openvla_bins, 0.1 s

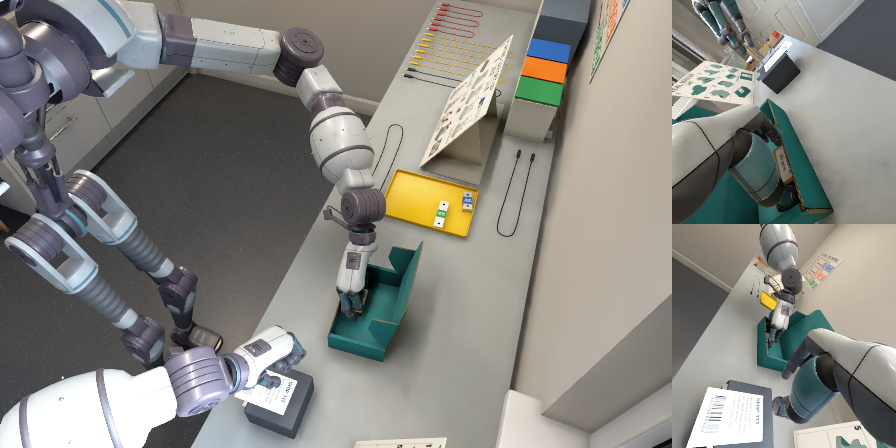R -103 290 958, 23 61 76, 66 -67 34, 19, tips 21 30 153, 23 86 155, 8 54 93. L 55 188 1213, 21 66 72, 30 -75 59, 53, tips 21 -8 153, 21 -109 155, 9 -55 93. Base. Camera 1878, -1 -61 -79

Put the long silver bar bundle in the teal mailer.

128 128 128 128 128 128 42 128 128 128 128 128 128 128 128 128 127 122 121 128 128 128 113 128 128 128 128 128 128 128 128 128 128 128 128
